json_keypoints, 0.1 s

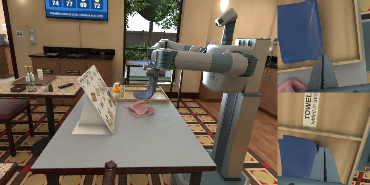R 485 -262 78, 0 12 -99, -100 0 0, 2. L 484 -96 79, 0 -12 -99, -100 0 0, 2. Base. Camera 705 1131 448, -9 -95 -30, -100 8 5
{"right": {"points": [484.9, -276.2, 197.5, 496.4, -262.0, 78.4, 474.2, -262.0, 78.4]}, "left": {"points": [483.9, -82.0, 197.9, 473.4, -96.1, 78.7, 495.6, -96.0, 78.8]}, "base": [0.0, 0.0, 0.000]}

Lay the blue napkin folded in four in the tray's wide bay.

{"right": {"points": [463.2, -276.2, 170.4, 473.3, -261.9, 51.3, 453.3, -261.8, 51.3]}, "left": {"points": [462.2, -82.0, 171.0, 451.4, -95.9, 51.8, 473.5, -95.9, 51.8]}, "base": [-0.1, 0.1, 0.000]}
